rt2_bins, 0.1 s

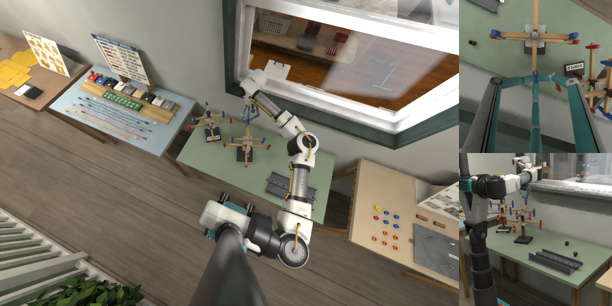R 619 135 354, -4 -1 -100, 12 99 -2, 8, tips 0 -10 199, 10 6 200, -9 5 199. Base. Camera 39 20 1180, 35 15 -92, 39 -92 0

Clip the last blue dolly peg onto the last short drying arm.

0 129 127 126 129 130 124 255 128 128 128 128 128 128 128 128 128 128 128 128
